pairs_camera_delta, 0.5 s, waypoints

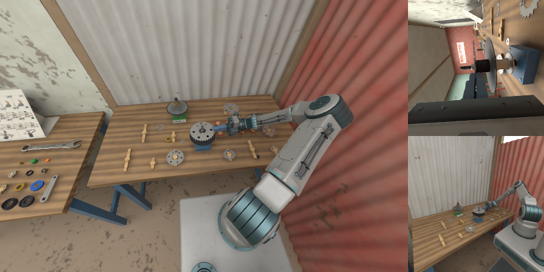R 57 -36 779, -98 16 -7, 4 60 80, 1. Base. Head -7 52. Camera 731, 0 -61 -79

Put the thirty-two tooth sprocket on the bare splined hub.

position x=+1 y=+6 z=+7 rotation rx=-0.7 ry=-2.3 rz=+2.6 grip=-1 | base forward=+0 left=+0 turn_left=-0.1
